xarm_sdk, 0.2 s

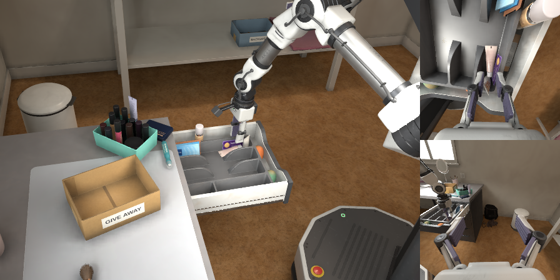R 602 -351 320, 61 79 -7, 79 -61 7, 96. L 566 116 74, 3 5 -100, 81 -58 0, 25. Camera 129 1125 1004, 35 -66 -66, -86 -51 5
right.set_servo_cartesian([602.0, -350.9, 319.8, 134.4, -84.3, 98.0])
right.set_gripper_position(850)
left.set_servo_cartesian([566.3, 115.9, 74.1, -179.9, -3.5, 54.2])
left.set_gripper_position(217)

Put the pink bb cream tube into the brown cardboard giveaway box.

right.set_servo_cartesian([602.0, -351.0, 319.7, 134.0, -84.2, 98.4])
left.set_servo_cartesian([565.3, 115.1, 68.3, -179.9, -3.4, 54.2])
left.set_gripper_position(13)
